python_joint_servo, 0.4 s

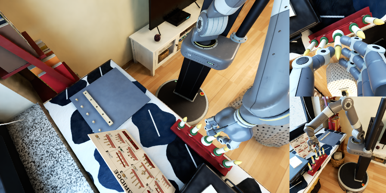R joints -42 24 -16 104 -8 62 134, 522 255 270, 0 1 -100, -63 -77 -1, 13, tips 0 -18 176, 30 13 177, 0 18 178, -30 14 177. Torso joints 786. Base. Camera 792 99 831, -39 -30 -87, -55 83 -4
arm.servo_j([-0.727, 0.418, -0.279, 1.815, -0.141, 1.077, 2.345])
arm.gripper.move(0.013)
arm.move_thumb(0.000, -0.018, 0.176)
arm.move_index(0.030, 0.013, 0.177)
arm.move_middle(0.000, 0.018, 0.178)
arm.move_ring(-0.030, 0.014, 0.177)
torso.move(0.786)
base.move(0.000, 0.000, 0.000)

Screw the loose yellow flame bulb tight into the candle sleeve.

arm.servo_j([-0.814, 0.426, -0.387, 1.820, -0.089, 1.080, 2.889])
arm.gripper.move(0.000)
arm.move_thumb(0.000, -0.013, 0.174)
arm.move_middle(0.000, 0.014, 0.176)
arm.move_ring(-0.030, 0.013, 0.177)
